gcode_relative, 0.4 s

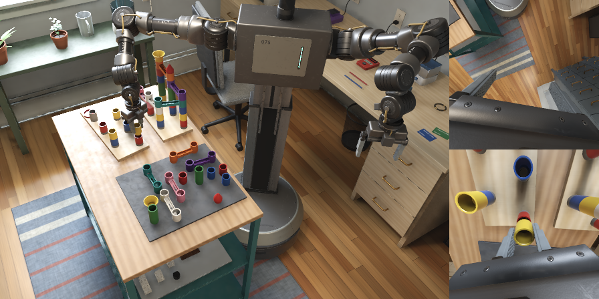R 208 -591 120, 0 0 -100, -83 55 0, 35. L 538 328 420, 1 0 -100, 0 100 0, 110. Base. Camera 1524 -93 1368, -70 -6 -71, -11 99 3

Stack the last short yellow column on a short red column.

T1 G91 G1 X-0.5 Y-0.7 Z-4.2 A0.0 B0.0 C0.0 S0.0
